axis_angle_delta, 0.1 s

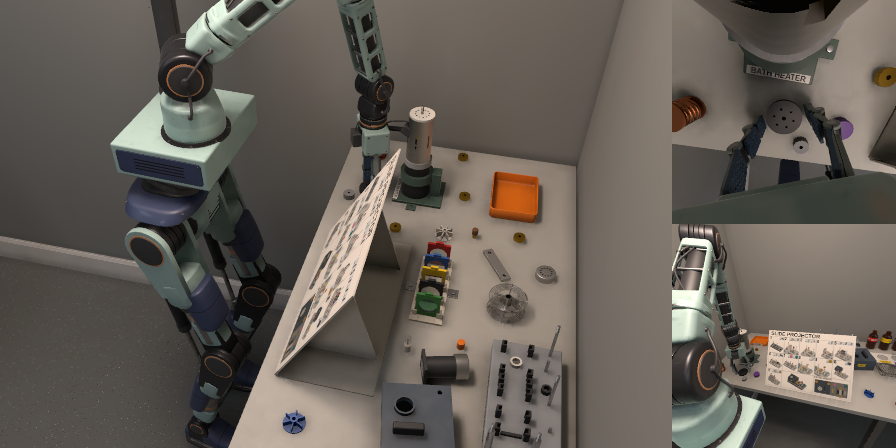R 370 214 20, 1 1 -100, 47 -89 0, 70. Base. Camera 697 -1123 1109, -22 71 -66, 95 30 0

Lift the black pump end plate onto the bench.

position: 0.0 0.0 -0.1; rotation: 0.99 -0.15 0.08 0.3; gripper: 7.1
base: 0.0 0.0 0.0
